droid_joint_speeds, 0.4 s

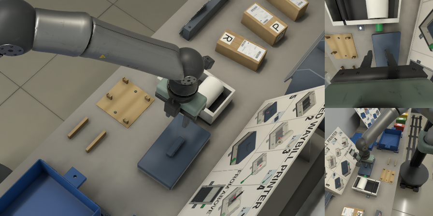R joints 55 49 10 76 -9 56 -46, 453 -473 92, 0 0 -100, 4 -100 0, 38. Torso joints 471. Base. Camera -92 -783 1245, 41 27 -87, 62 -78 5

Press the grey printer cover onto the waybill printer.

[0.20, -0.02, 0.00, 0.04, 0.01, -0.02, -0.23, 0.66, 0.000, 0.000, 0.000, 0.000]
